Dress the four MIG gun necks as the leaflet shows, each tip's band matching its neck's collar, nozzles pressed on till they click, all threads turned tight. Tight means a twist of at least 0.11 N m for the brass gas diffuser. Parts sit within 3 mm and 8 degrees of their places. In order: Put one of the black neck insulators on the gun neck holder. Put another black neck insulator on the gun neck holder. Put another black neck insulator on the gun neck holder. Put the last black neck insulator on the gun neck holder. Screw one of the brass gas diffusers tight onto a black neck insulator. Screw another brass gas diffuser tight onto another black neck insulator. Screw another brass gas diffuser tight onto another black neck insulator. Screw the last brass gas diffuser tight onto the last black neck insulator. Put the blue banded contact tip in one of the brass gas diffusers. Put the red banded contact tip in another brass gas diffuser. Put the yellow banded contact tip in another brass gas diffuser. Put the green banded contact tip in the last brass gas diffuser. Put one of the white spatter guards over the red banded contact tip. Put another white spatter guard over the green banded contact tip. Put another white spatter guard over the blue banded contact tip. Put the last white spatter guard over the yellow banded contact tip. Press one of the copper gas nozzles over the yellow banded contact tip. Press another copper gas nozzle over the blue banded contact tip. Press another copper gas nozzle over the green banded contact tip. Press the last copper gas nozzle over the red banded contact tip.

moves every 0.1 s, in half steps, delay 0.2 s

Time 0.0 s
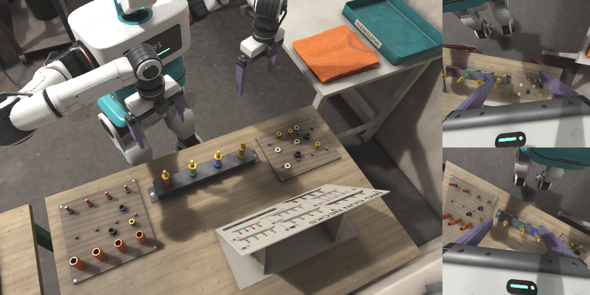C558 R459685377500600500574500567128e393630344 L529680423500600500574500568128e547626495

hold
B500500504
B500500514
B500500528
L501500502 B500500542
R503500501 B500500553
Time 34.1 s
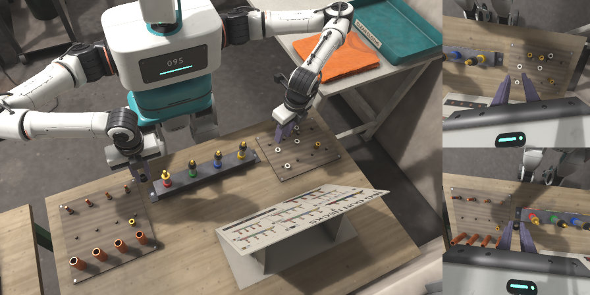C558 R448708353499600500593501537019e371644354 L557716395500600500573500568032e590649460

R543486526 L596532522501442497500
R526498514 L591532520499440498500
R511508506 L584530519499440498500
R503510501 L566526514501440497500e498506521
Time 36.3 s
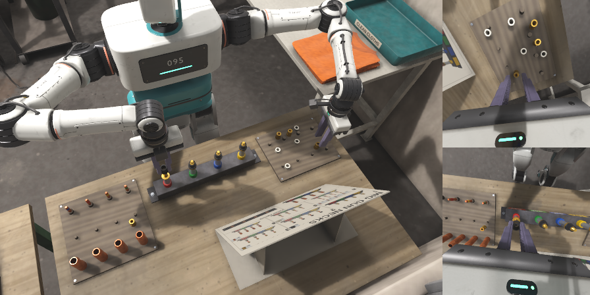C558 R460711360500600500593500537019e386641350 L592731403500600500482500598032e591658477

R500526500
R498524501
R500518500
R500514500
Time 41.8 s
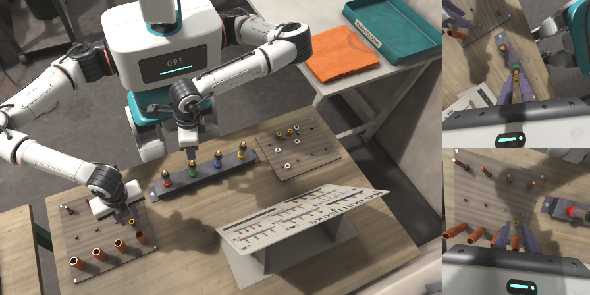C558 R435731328500600500587500550032e366655355 L481703369500600500492500600017e545628406

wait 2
L501500502
hold
L500500500
hold
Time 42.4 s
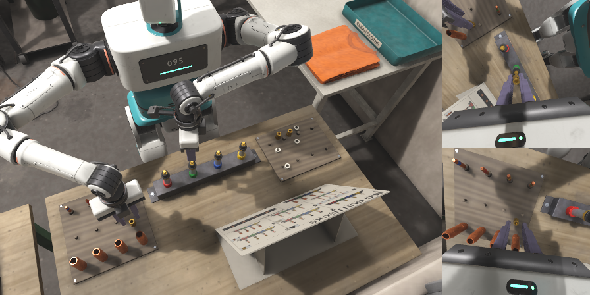C558 R435731328500600500587500550032e366655355 L481704369500600500492500600017e546629406

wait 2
L500512500
L500526500
L499532498
L497530499
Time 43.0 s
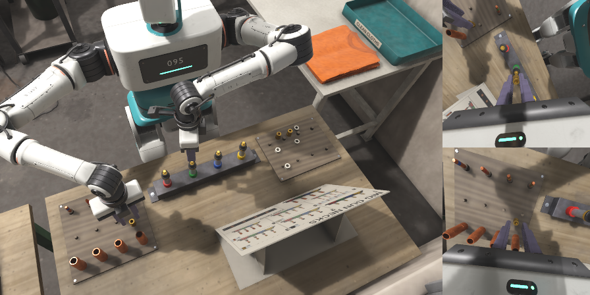C558 R435731328500600500587500550032e366655355 L481705369500600500492500600017e546629406

L498524501
L500520500
L502516499
L502510499
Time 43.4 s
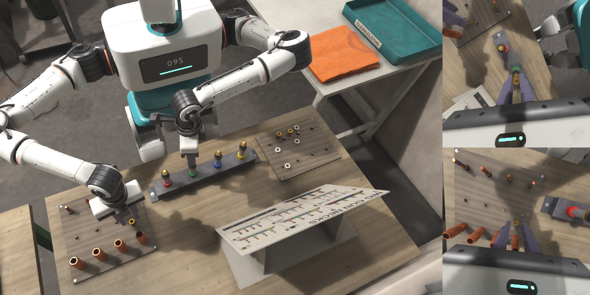C558 R435731328500600500587500550032e366655355 L481712369500600500492500600017e546632404

L502504499
hold
hold
L502504499500536500500
L502504499500572500500
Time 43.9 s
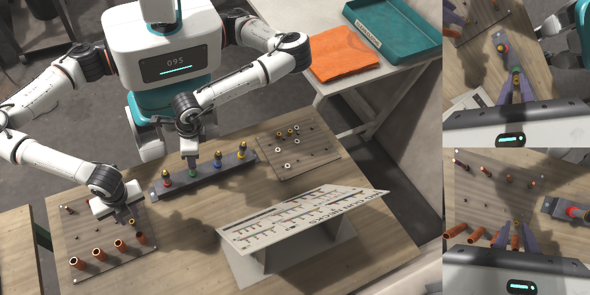C558 R435731328500600500587500550032e366655355 L481714369500600500492500600017e546633404

L502504499500590500500e506518495
L502504499500598500500
L502504499500604500500
L502504499500606500500e506522495
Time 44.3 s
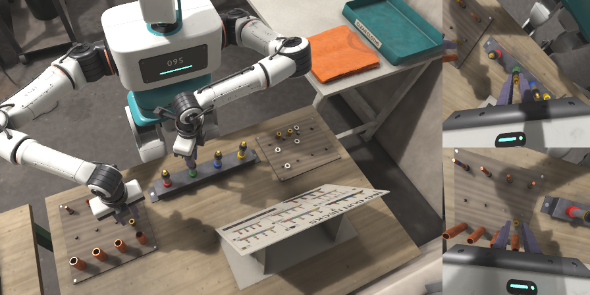C558 R435731328500600500587500550032e366655355 L481714369500600500534500594017e547636403

L502504499500604500500
L502504499500604500500
L502504499500604500500e505518496
L502504499498606501500
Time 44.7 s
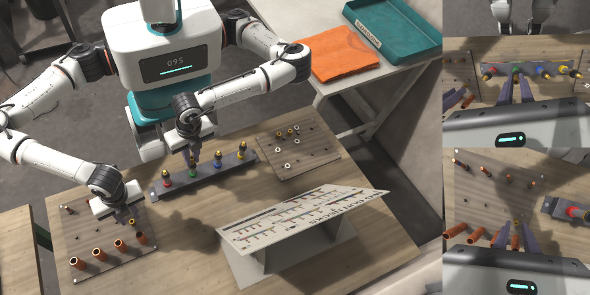C558 R435731328500600500587500550032e366655355 L481714369500600500590500543017e548640401

L502504499498606501500
L502504499500604500500
L502504499500604500500e500516496
L502504499500604500500
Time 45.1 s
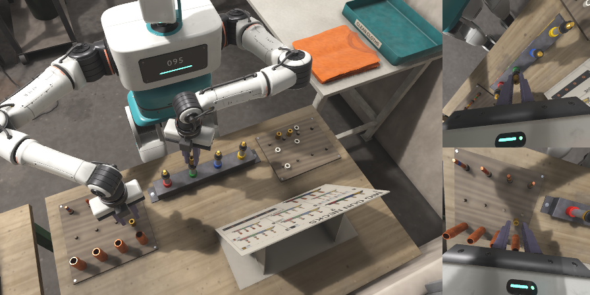C558 R435731328500600500587500550032e366655355 L481714369500600500594500467017e549645401

L502504499500604500500
L502504499500606500500e501514497
L500504500500606500500
L500504500500604500500
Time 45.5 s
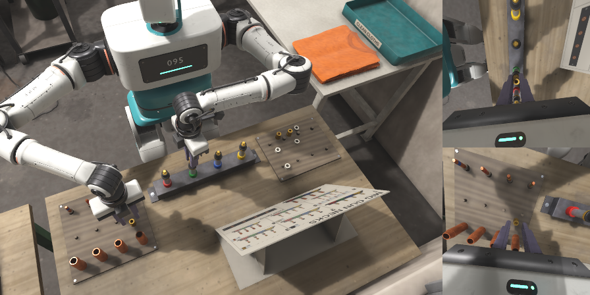C558 R435731328500600500587500550032e366655355 L481714369500600500544500410017e549648400

L500504500500604500500
L500504500500606500500e502510499
L500504500500606500500
L500504500500604500500
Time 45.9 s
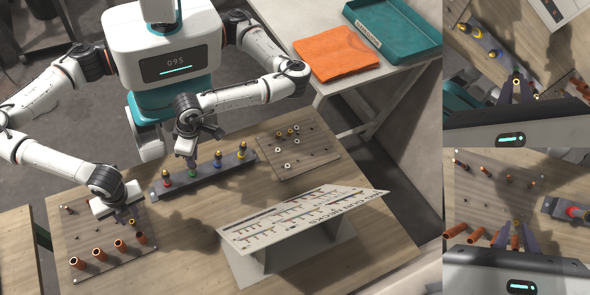C558 R435731328500600500587500550032e366655355 L481714369500600500468500405017e549651399

L500504500500604500500
L501504502500606500500e502510499
L501502502500606500500
L501502502500604500500
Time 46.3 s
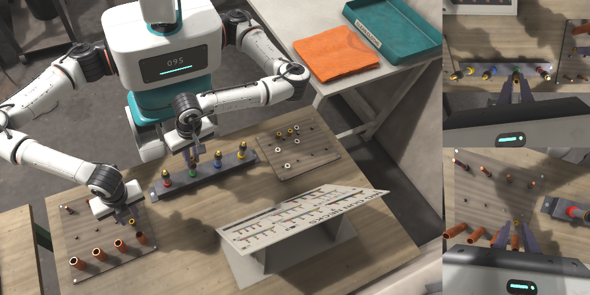C558 R435731328500600500587500550032e366655355 L481714369500600500411500455017e549654399

L503502501500604500500e499510498
L503502501500604500500
L503502501500596500500
L503502501500582500510
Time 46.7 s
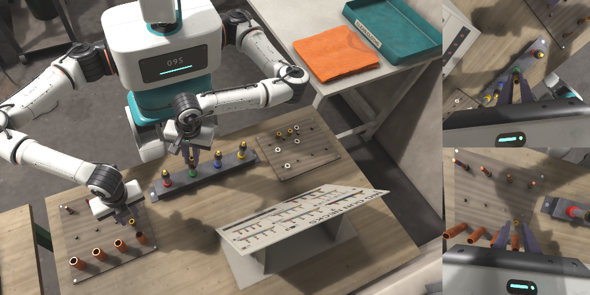C558 R435731328500600500587500550032e366655355 L481714369500600500405500531017e549656398

L503502501500550500500e500500500
hold
hold
hold
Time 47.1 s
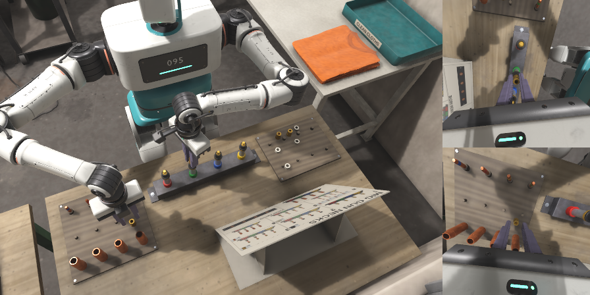C558 R435731328500600500587500550032e366655355 L481714369500600499437500578017e549657398

hold
L500500500500494500500
L500500500500466500500
L500500500500434500500
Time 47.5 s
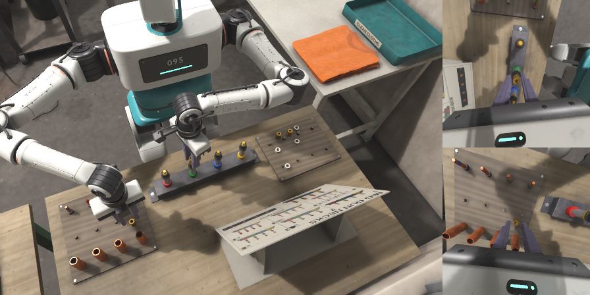C558 R435731328500600500587500550032e366655355 L481714369500600500438500578027e549657398

L500500500500412500500
L500500500500402500500e498488501
L500500500500400500500
L500500500500398500500
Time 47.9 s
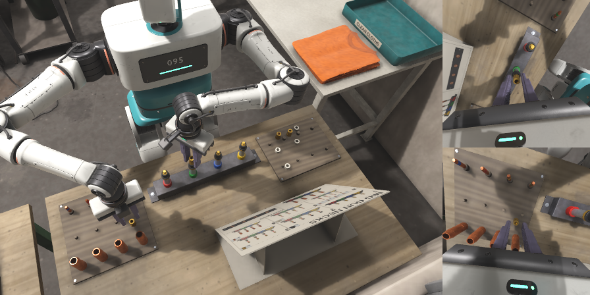C558 R435731328500600500587500550032e366655355 L481714369500600500411500545027e549657398

L500500500500398500500e501488502
L500500500500398500500
L500500500500398500500
L500500500500398500500e502486504
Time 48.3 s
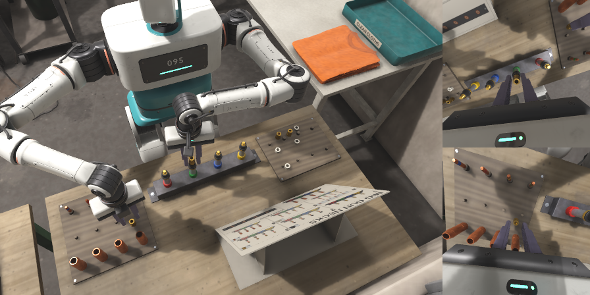C558 R435731328500600500587500550032e366655355 L481714369500600500404500471027e549654399

L500500500500398500500
L500500500500398500500
L500500500500398500500
L500500500500398500500e499486503
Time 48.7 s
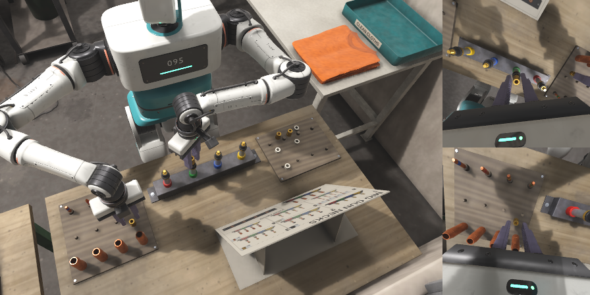C558 R435731328500600500587500550032e366655355 L481714369500600500452500412027e549651399

L500500500500398500500
L500498500501398502500
L500500500501398502500e499484503
L500500500502398499500
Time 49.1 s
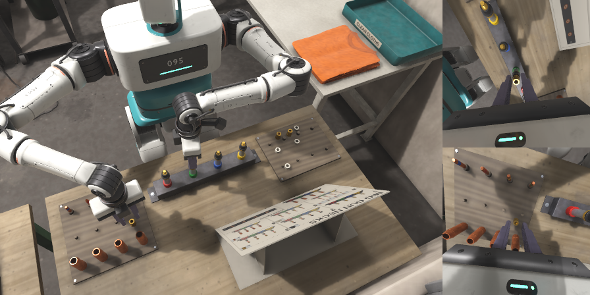C558 R435731328500600500587500550032e366655355 L481714369500600499526499404027e549649400

L500500500502398499500
L500500500500398500500
L500500500500398500500e498480505
L500500500500400500500
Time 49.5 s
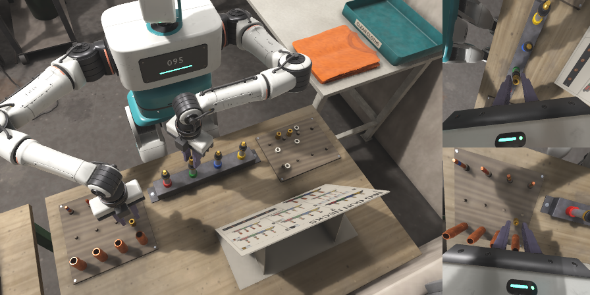C558 R435731328500600500587500550032e366655355 L481714369500600500586500449027e549646400

L500500500500406500500
L500500500500420500500
L500500500500452500500
hold
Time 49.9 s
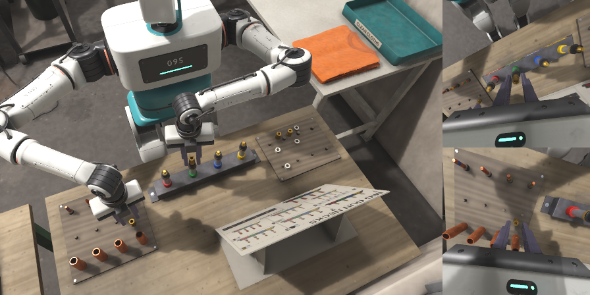C558 R435731328500600500587500550032e366655355 L481714369500600500598500521027e548642401

hold
L500500500500500500473
hold
hold
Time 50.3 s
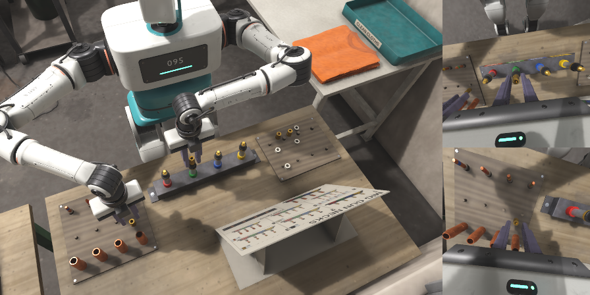C558 R435731328500600500587500550032e366655355 L481714369500600500591500541027e548641401

hold
hold
hold
L501500502500534500500e500500500
L501500502500570500500
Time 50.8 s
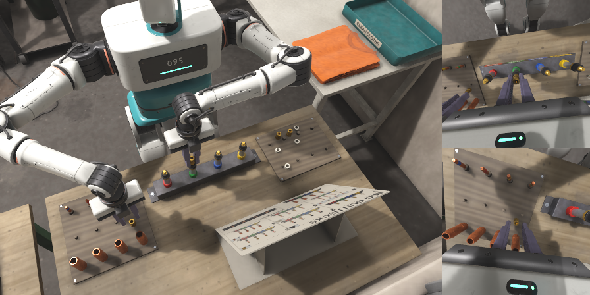C558 R435731328500600500587500550032e366655355 L481714369500600500591500542018e548641401

L501500502500590500500
L501500502500598500500
L501500502500602500500e503516497
L503500501500604500500
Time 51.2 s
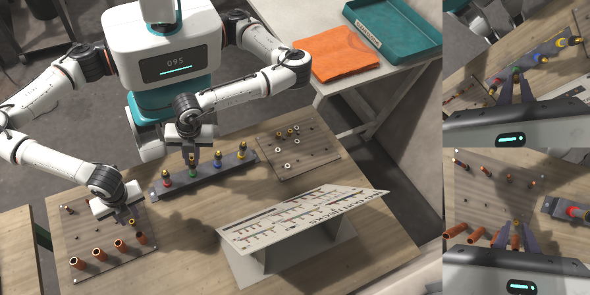C558 R435731328500600500587500550032e366655355 L481714369500600500600500491018e549643401

L503500501500604500500
L503500501500602500500e501512497
L503500501500602500500
L503500501499604498500
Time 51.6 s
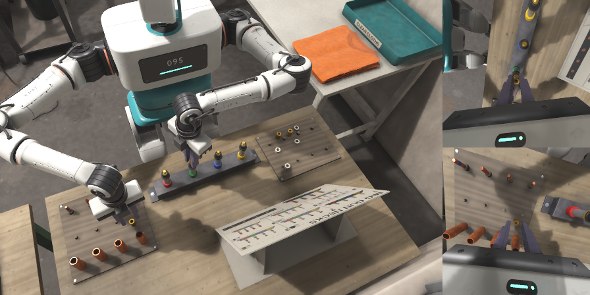C558 R435731328500600500587500550032e366655355 L481714369499600500565500424018e549647400

L503500501499604498500
L503500501499602498500e499508498
L504500500500602500500
L504500498500602500500
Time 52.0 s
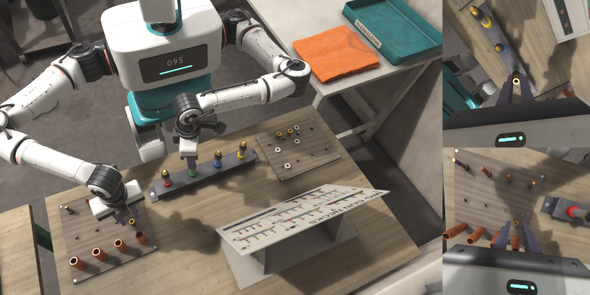C558 R435731328500600500587500550032e366655355 L480714369500600500493500400018e549651399

L504500498499602498500
L504500498499604498500e499508498
L504498498500604500500
L504498498498602501500
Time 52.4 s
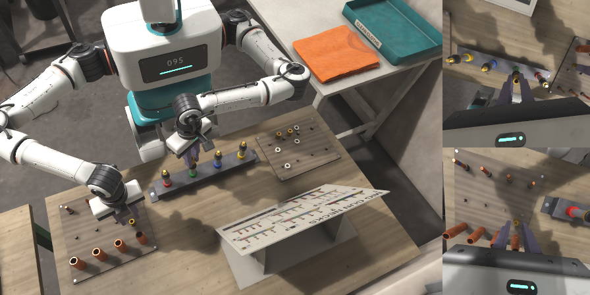C558 R435731328500600500587500550032e366655355 L481714369500600500426500433018e549653399

L502498499498602501500e500502500
L502498499498602501500
L502498499500604500500
L502498499500602500500
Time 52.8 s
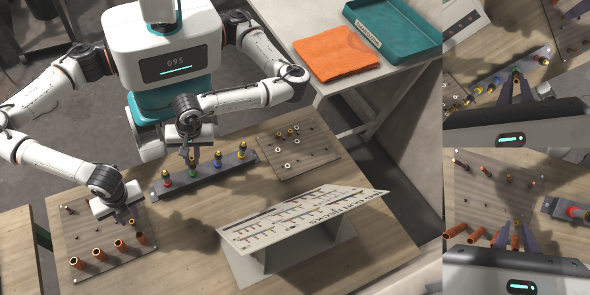C558 R435731328500600500587500550032e366655355 L481714369500600500400500503018e549655399

L502498499498594501500
L502498499498580501510e500500500
L502498499500548500500
hold
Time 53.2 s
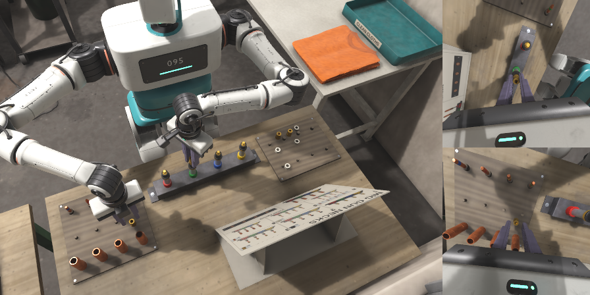C558 R435731328500600500587500550032e366655355 L481714369500600500428500569018e549657398

hold
L500500500500494500500
L498500501500466500500
L498500501500434500500
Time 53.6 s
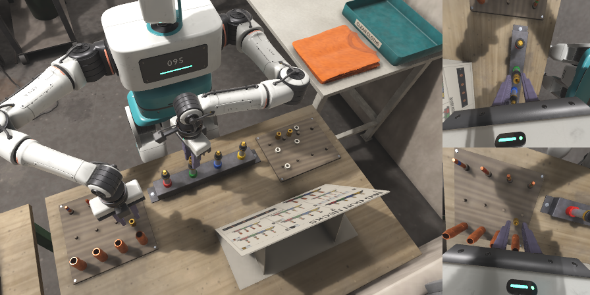C558 R435731328500600500587500550032e366655355 L481714369500600500438500578028e549657398

L500500500500412500500
L500500500500402500500e501488502
L500500500500398500500
L500500500502398499500
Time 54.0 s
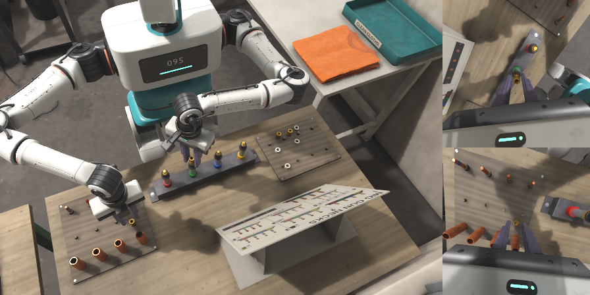C558 R435731328500600500587500550032e366655355 L481714369500600500407500537028e549657398

L500500500502398499500
L500500500500398500500e501490502
L500500500500398500500
L500500500500398500500
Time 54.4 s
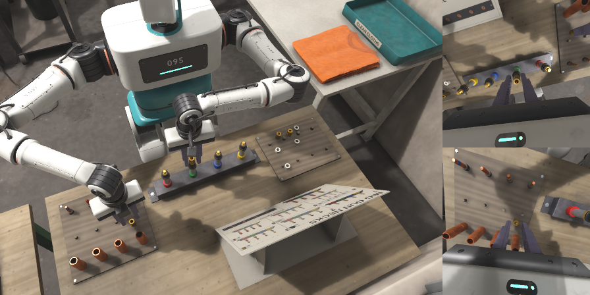C558 R435731328500600500587500550032e366655355 L481714369500600500408500462028e549655399

L500502500500398500500e499484503
L500500500500398500500
L500498500500398500500
L500500500502398499500
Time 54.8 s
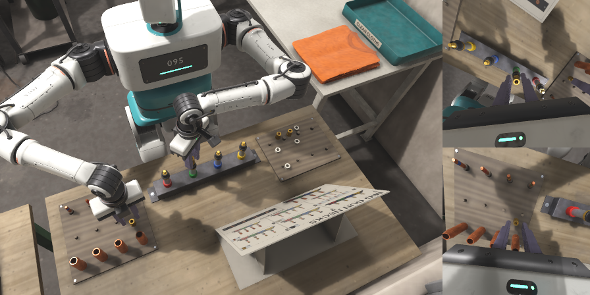C558 R435731328500600500587500550032e366655355 L481714369500600500460500408028e550652399

L500500500502398499500e496484502
L500500500500398500500
L500500500500398500500
L500500500500398500500
